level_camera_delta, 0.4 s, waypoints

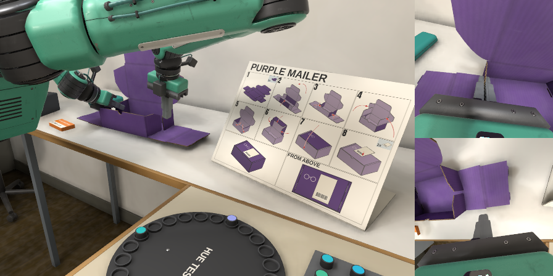R -118 289 880, -8 97 21, 84 18 -52, 0. L -328 347 1133, 52 55 65, 80 -5 -60, 2. Base. Camera 398, 0 38 92, 100 -1 0

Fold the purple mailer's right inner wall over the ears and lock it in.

R553520443531494499501 L495511504495499484498 B500500500
